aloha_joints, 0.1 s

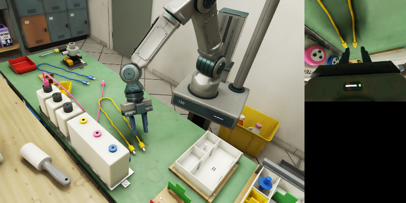R joints 15 28 -11 115 52 46 56, 530 -95 915, 28 41 -87, -85 53 -2, 35. Torso joints 494. Camera 1013 182 1502, -70 -35 -62, -51 86 9
[0.265, 0.484, -0.199, 2.015, 0.913, 0.801, 0.984, 0.32, 0.494]

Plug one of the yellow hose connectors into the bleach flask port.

[0.257, 0.506, -0.186, 2.015, 0.939, 0.773, 0.979, 0.27, 0.494]
